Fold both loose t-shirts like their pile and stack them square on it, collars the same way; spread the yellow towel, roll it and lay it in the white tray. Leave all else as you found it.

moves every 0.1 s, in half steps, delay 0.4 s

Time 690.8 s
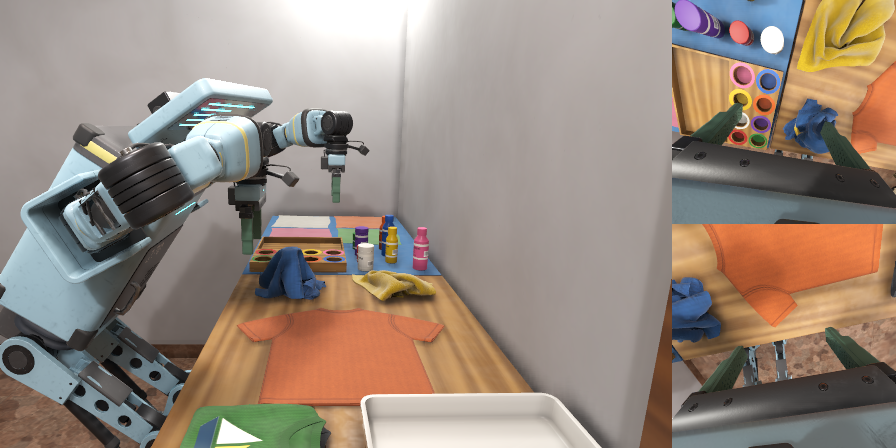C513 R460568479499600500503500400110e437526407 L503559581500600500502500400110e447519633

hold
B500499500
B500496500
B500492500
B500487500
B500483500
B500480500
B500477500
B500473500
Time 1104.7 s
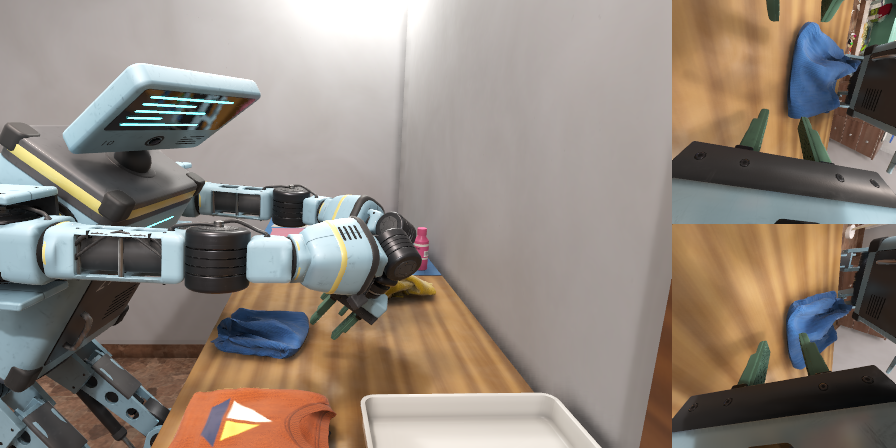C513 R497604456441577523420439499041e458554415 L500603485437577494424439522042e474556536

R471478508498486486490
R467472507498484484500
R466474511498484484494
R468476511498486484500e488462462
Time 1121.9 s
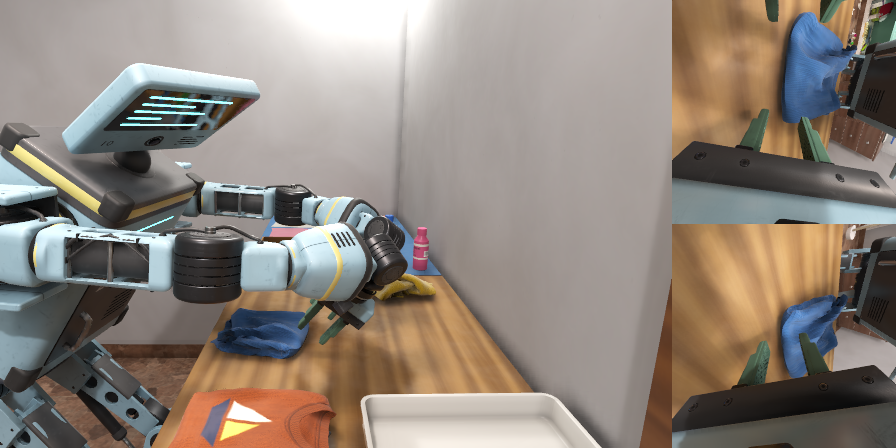C513 R490608457441578523420440499042e457555407 L493607486437577494423440522042e475557544

R492512501 L492512501
R492512501 L492510501
R490506500 L490506502
R488502502 L488502502
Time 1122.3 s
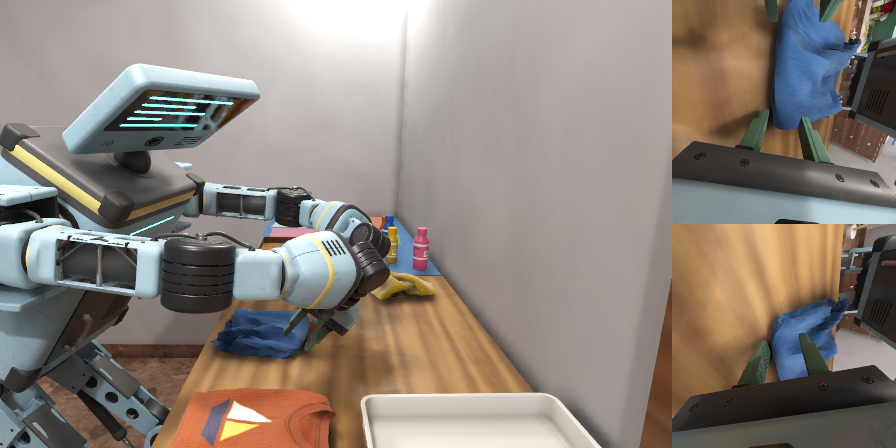C513 R483612458441578523420440499042e455556400 L486611487437577493423440522042e475560552

R488500502 L486500502
R488500502500500500494 L488500500500500500492
L494502501
R498502502500500500488 L498504500500500500491e500494500
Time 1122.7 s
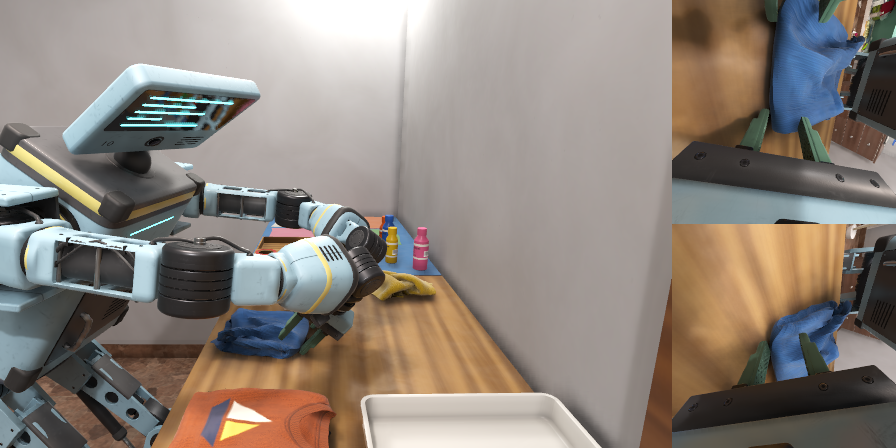C513 R481614459441577523420440499042e455557398 L485612487437577493424439522042e474561553

R502504500
R502506500500500500492 L502502498500500500495
L502506498
R502504500500500500494 L502506498500500500493
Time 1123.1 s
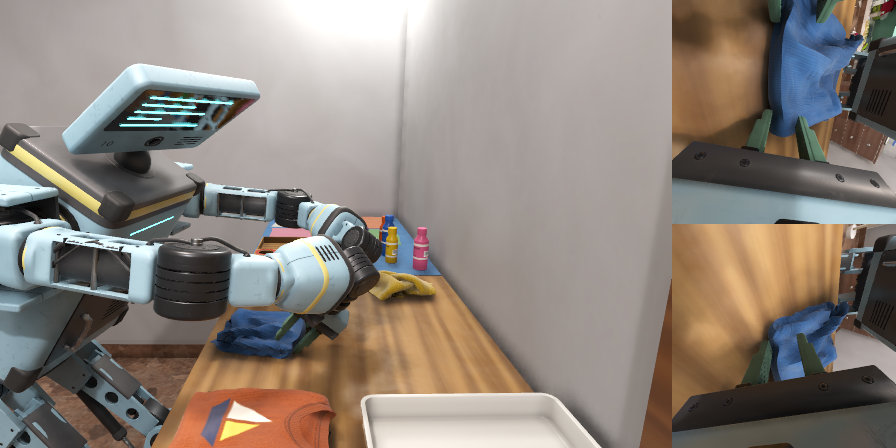C513 R479614459441577523420440499030e454557396 L482613487437577493424439522028e474561555

R502504500
R502504502500500500494 L502504500500500500494
R502504502
R502506500500500500497 L500504498500500500496
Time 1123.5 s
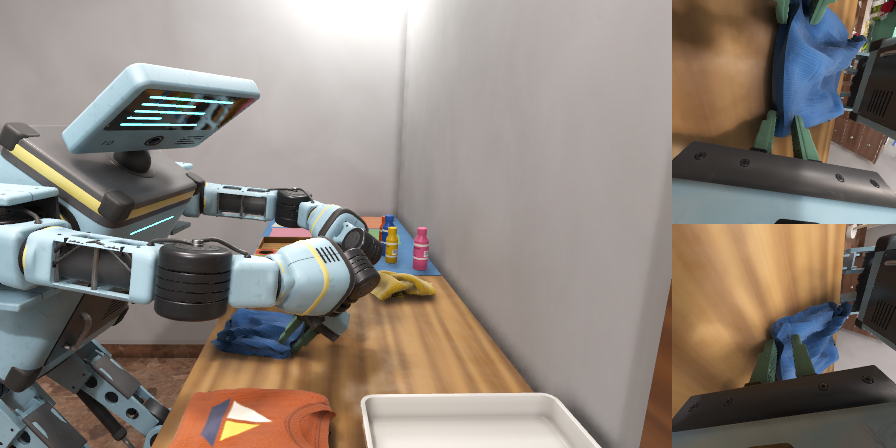C513 R479615459441578523420440499016e454557397 L483613487437577493424439522017e474561555

L500504498
R500504500 L500506498
hold
L500504500
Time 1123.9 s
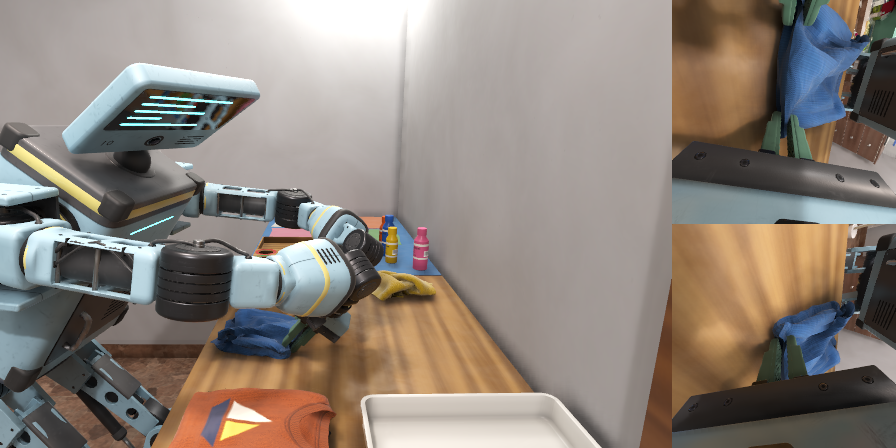C513 R480616459441578523420440499005e454557398 L483614487437577493424439522008e474561554

R500502500500500500497 L500504500500500500497
L500504500500500500504
hold
L500504500500500498490
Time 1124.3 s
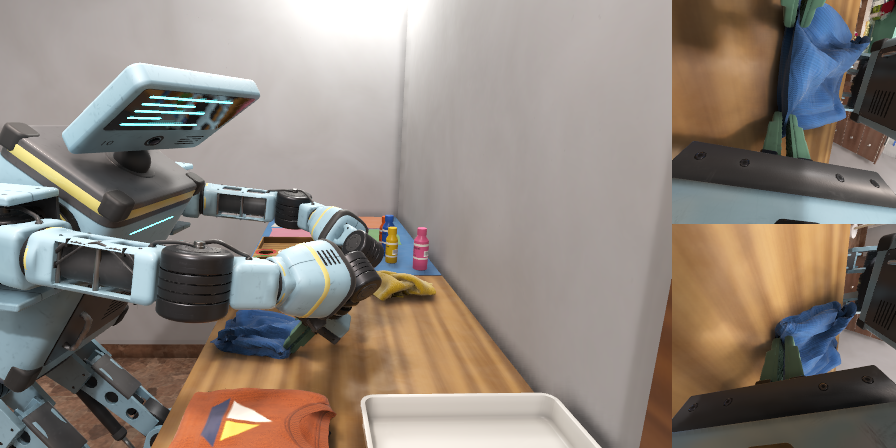C513 R480616459441577523420440499005e454558398 L483614487437577493424439522008e474562554

hold
hold
L502504500
hold
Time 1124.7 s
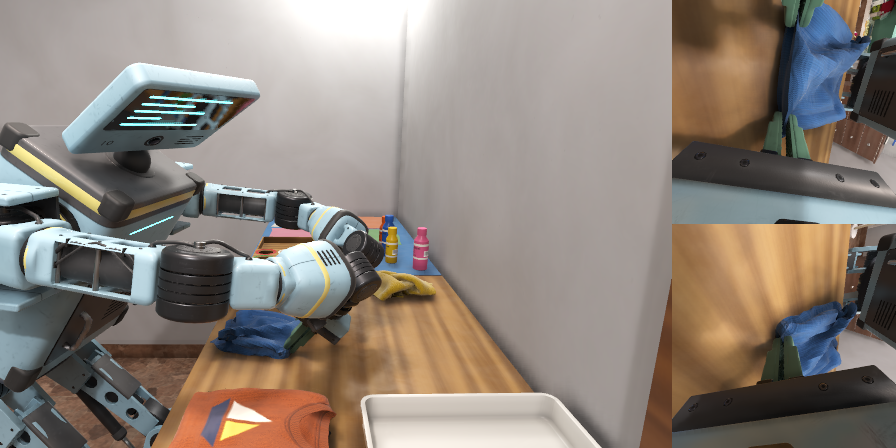C513 R480616459441577523420440499003e454558398 L483615487437577494424439522007e474562554

hold
R500490500501502496500 L500494500499498496500
R498478500499502492500 L498482502497498491500
R496470499499502492500 L496474501498498490500
R494470499499502492500 L494470501500498490500
R494470499497502491500 L494468501499498492500
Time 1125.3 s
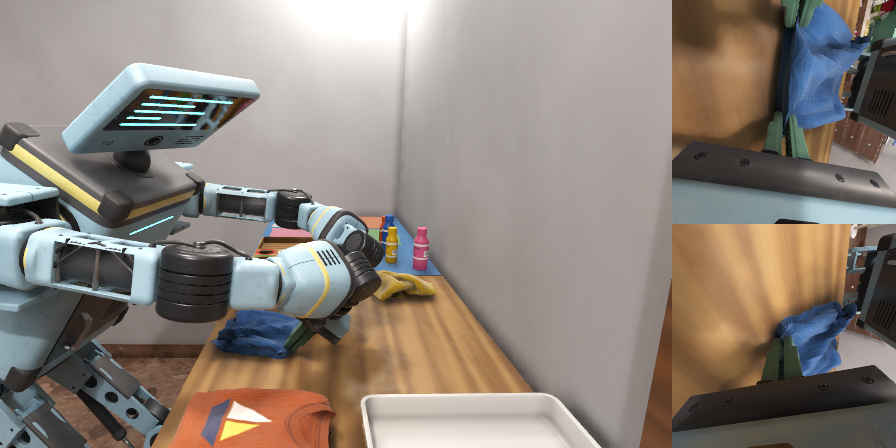C513 R480616459441578523420440499003e454558398 L483614487437577494424439522007e474562554

R494468499498502490500 L494466501499498492500
R490466500498502488500 L491464503498498488500e499470520
R488464502498502486500e488460476 L488464502498498486500e496466524
R484462502498502486500e486458476 L486462502498496486500
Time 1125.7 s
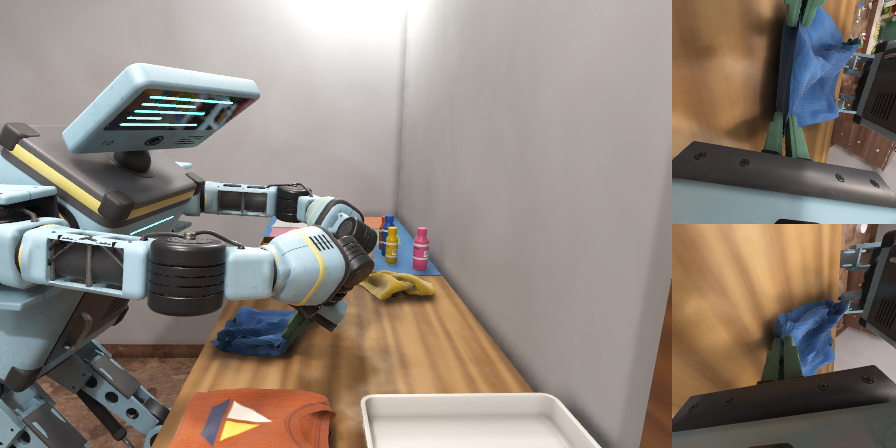C513 R479610459447581523416445501003e453554394 L482609487443582492419446521006e474558558

R482460501498502486500e486468476 L484460502496496485500
R482460501498504486500e486468476 L481460503498498484500
R483458504498504484500 L482458501498498484500
R483458504496502483500 L484456502498496486500
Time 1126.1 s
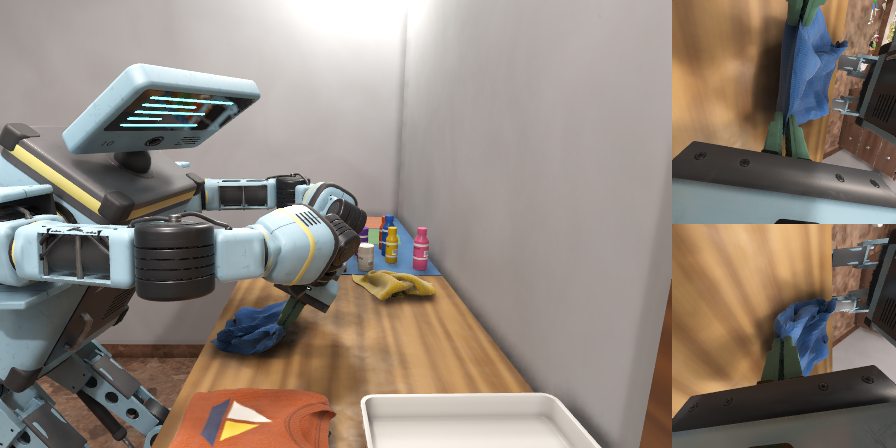C513 R477602460456587523411454503003e451547389 L480601487451587490414454521006e473552563

R483458504496502485500 L486456502496496485500
R486456502498504486500e493480495 L488456502496498483500e489464517
R488456500498504484500e484464487 L488456502498498484500e488460512
R488456500498504484500 L488454500498496486500
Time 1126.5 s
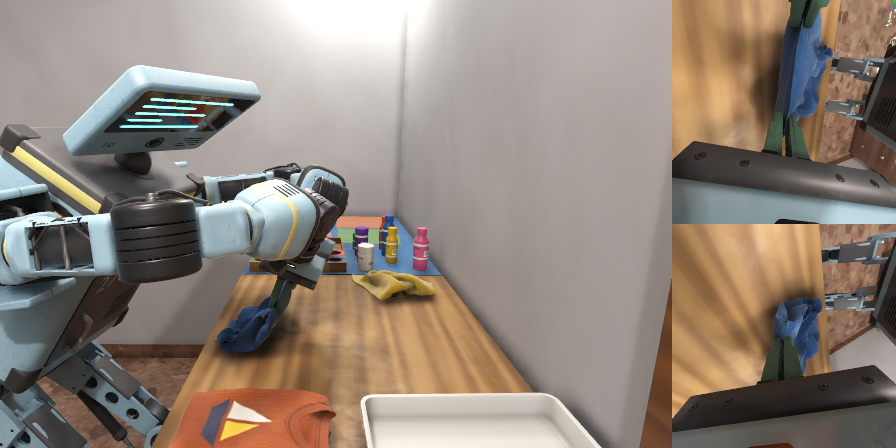C513 R473593460467592523407465506003e448539384 L476592488462592487408465519006e472546568

R490454502498502484500 L490452500498496486500
R490456502496502485500 L491456503498496484500
R492452501496504485500 L492454501498498484500
R492452499498504484500 L494452501498498484500
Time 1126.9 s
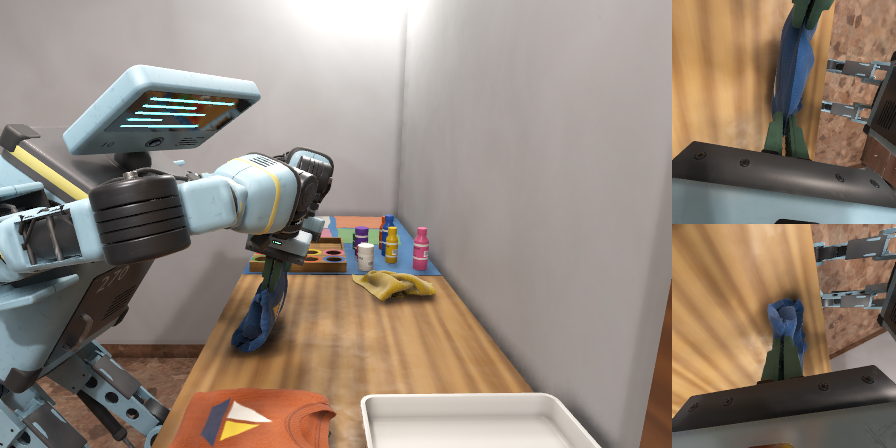C513 R470584460478595522403476509003e445533381 L473582488473595485405476518006e470539571

R496454499498502484500 L496454499498496486500
R500456500498502488500 L500454500498496486500e487466506
R502456500498502490500 L502456500498498488500e487468506
R504456501498502490500 L504456501498498490500e490474500
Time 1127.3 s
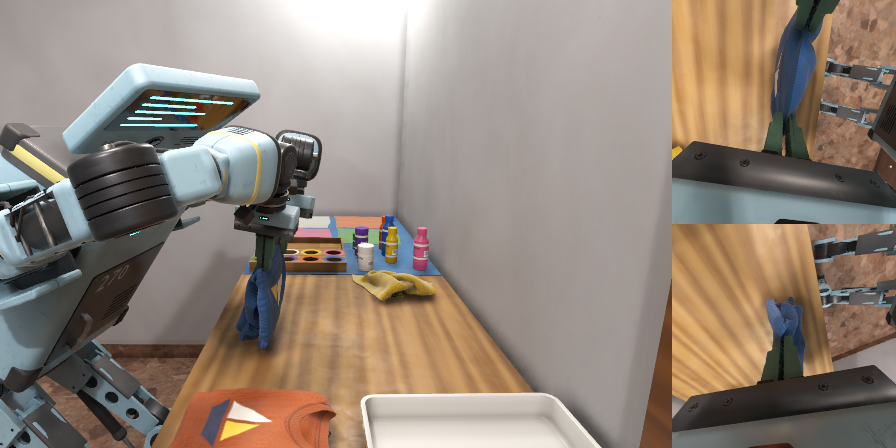C513 R468574461490597520401488511003e441525380 L471572489485597483402487516006e468532573

R506456501498502488500 L506456499498498490500e490474498
R508456499498502488500 L510454498498498488500
R510456498500502490500e497492504 L510456498500498488500
R512458498500502490500e501498504 L512456498500498490500
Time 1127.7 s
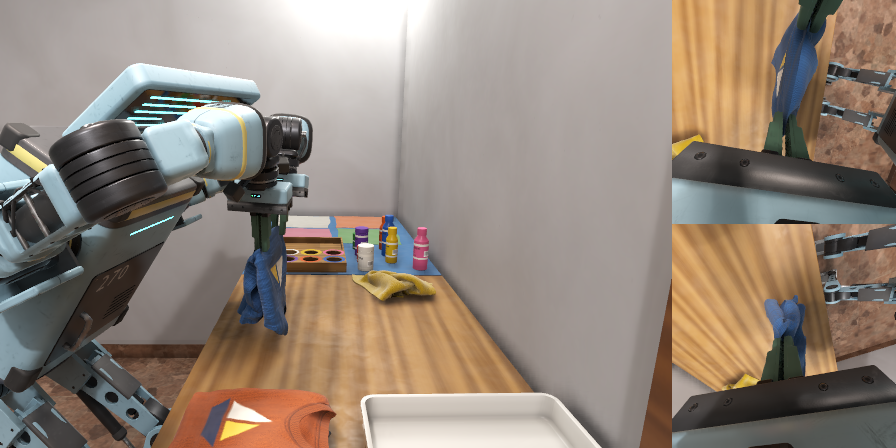C513 R468564461500598519401497513003e438519380 L471563489495598481401497514006e465525574

R515458496498502490500e497490506 L516456498498498490500
R517456496498502488500e501492508 L518458499498498488500
R518460499498502490500e505498509 L518460499500498488500
R512476498499502494500e505502507 L510476498
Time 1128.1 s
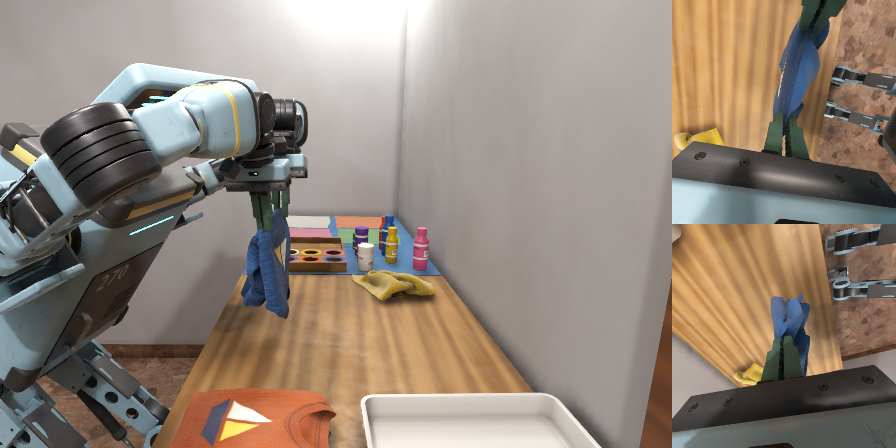C513 R470554461508598518401506514003e436514380 L473553488503598481401506512006e463520574

L504492499
hold
hold
hold
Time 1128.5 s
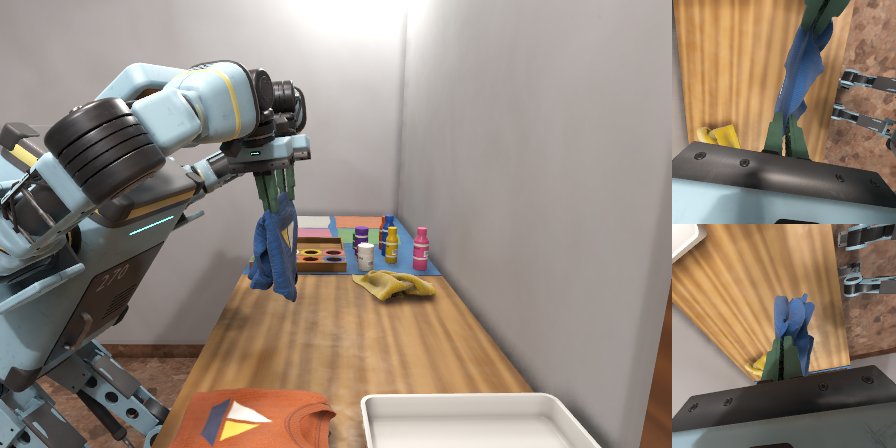C513 R473546460516597516402513516002e436513382 L477544488511597480401513511006e461515572

hold
hold
hold
hold
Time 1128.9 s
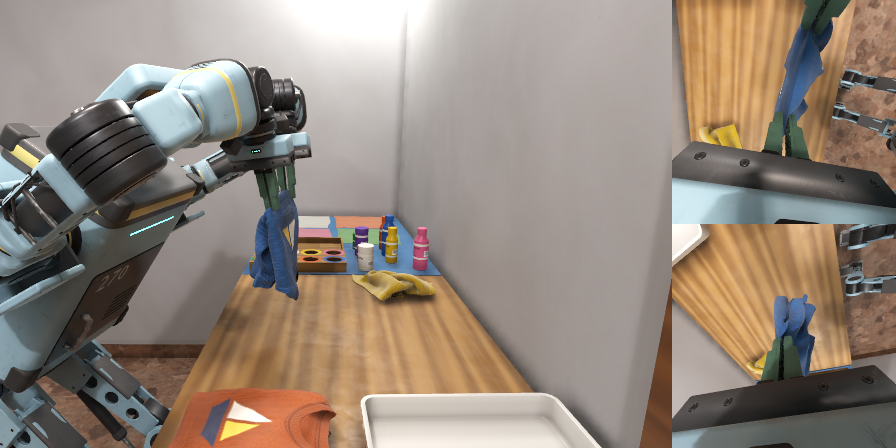C513 R474545460516597517402514516002e437514382 L477544488511597480402513511006e461515572

hold
hold
hold
hold
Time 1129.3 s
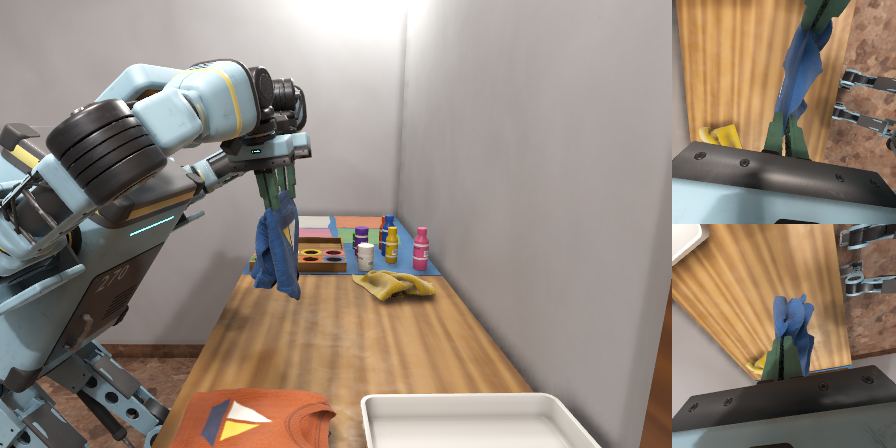C513 R474545460516597517402514516002e437514382 L477544488511597480401513511006e461515572

hold
hold
hold
hold
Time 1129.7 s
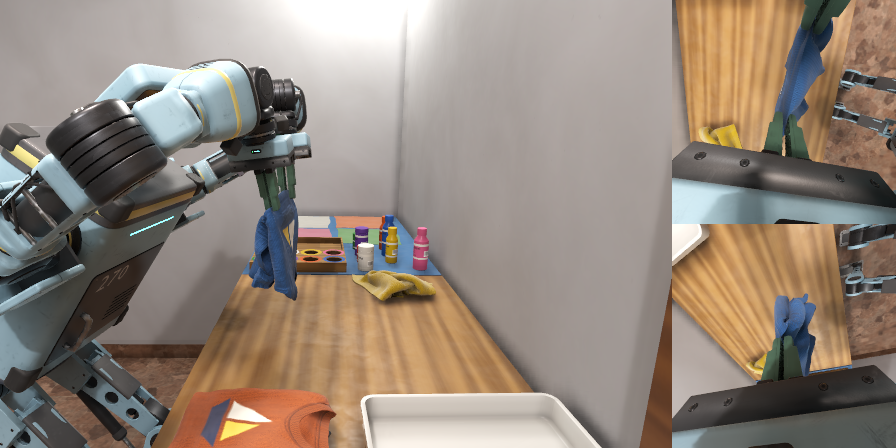C513 R474545460516597517402514516002e437514382 L477544488511597480401513511006e461515572

hold
hold
hold
hold
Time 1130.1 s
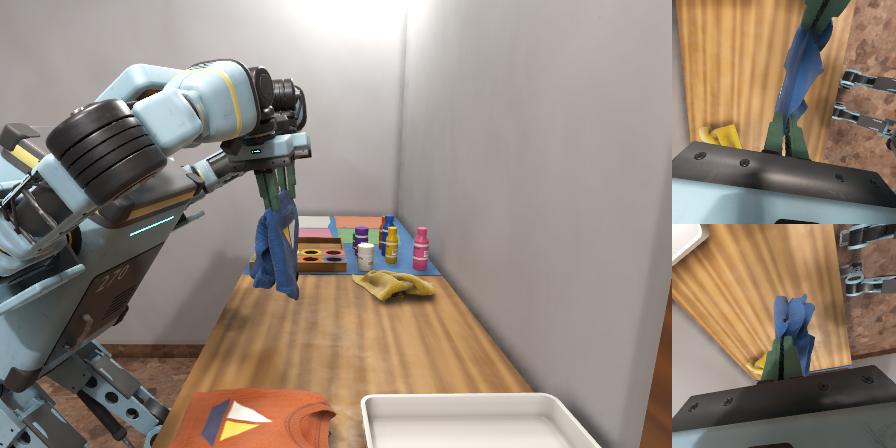C513 R474545460516597517402514516002e437514382 L477544488511597480401513511006e461515572

hold
hold
B500498500
B499495501
